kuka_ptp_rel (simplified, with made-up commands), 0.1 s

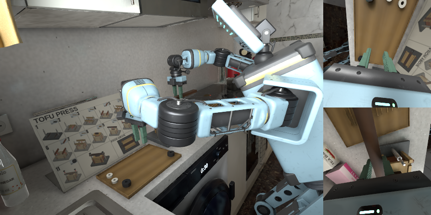R joints 138 22 -102 78 -69 92 -20, 562 -116 175, 0 0 -100, -96 28 0, 29. L joints 126 56 -90 94 97 -98 114, 525 345 120, -1 -1 -100, 97 -24 0, 34. Torso joints 415. Base. Camera 70 908 459, 49 -82 -29, -87 -48 -11

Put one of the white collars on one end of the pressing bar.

R: PTP_REL {A1 0.10, A2 -3.64, A3 0.69, A4 -2.37, A5 0.73, A6 0.49, A7 1.61}
R: GRIP(1.0)
L: PTP_REL {A1 -0.76, A2 0.95, A3 -0.79, A4 -3.52, A5 -0.81, A6 0.97, A7 -4.33}
SET_torso({t1 1.7})
